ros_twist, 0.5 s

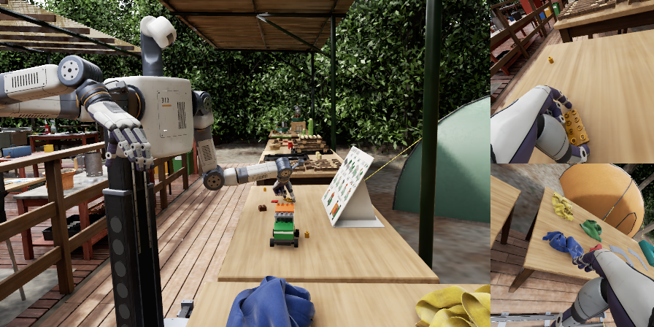R 359 -450 356, 0 0 -100, 100 0 0, 96, tips 15 -12 123, 21 106 124, 4 106 125, -13 107 122, -28 104 102. L 293 644 14, 22 28 -93, 79 -62 0, 47, tips 16 -5 123, 15 -90 124, 6 -43 75, -10 -40 66, -21 -40 59. Base. Camera 967 -1036 468, -47 87 -15, 88 47 -4

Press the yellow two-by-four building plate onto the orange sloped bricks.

right_twist: {linear: {x: 0.000, y: 0.000, z: 0.000}, angular: {x: 0.00, y: 0.00, z: 0.00}}
right_gripper: {position: 0.096}
right_thumb: {thumb_x: 0.000, thumb_y: 0.000, thumb_z: 0.000}
right_index: {index_x: 0.000, index_y: 0.000, index_z: 0.000}
right_middle: {middle_x: 0.000, middle_y: 0.000, middle_z: 0.000}
right_ring: {ring_x: 0.000, ring_y: 0.000, ring_z: 0.000}
right_little: {little_x: 0.000, little_y: 0.000, little_z: 0.000}
left_twist: {linear: {x: 0.000, y: -0.001, z: -0.018}, angular: {x: 0.00, y: 0.00, z: 0.00}}
left_gripper: {position: 0.036}
left_thumb: {thumb_x: 0.006, thumb_y: -0.023, thumb_z: -0.025}
left_index: {index_x: 0.001, index_y: 0.022, index_z: -0.028}
left_middle: {middle_x: 0.000, middle_y: 0.000, middle_z: 0.000}
left_ring: {ring_x: 0.000, ring_y: 0.000, ring_z: 0.000}
left_little: {little_x: 0.000, little_y: 0.000, little_z: 0.000}
cmd_vel: {linear: {x: 0.000, y: 0.000}, angular: {z: 0.000}}
